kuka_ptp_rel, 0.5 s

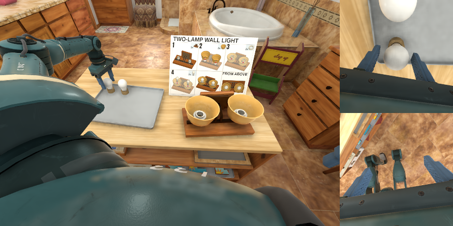R joints 109 52 -85 125 -69 99 -105, 340 -181 284, 0 0 -100, 0 -100 0, 110. L joints 78 78 -98 48 101 -74 -104, 372 694 63, 1 0 -100, -96 -29 0, 66. Torso joints 353. Base. Head 38 49. Camera 91 48 518, 52 40 -75, 61 -79 0

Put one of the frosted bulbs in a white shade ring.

L: PTP_REL {A1 -0.04, A2 -0.02, A3 -0.01, A4 -0.04, A5 0.02, A6 -0.02, A7 -0.05}
L: GRIP(39.5)
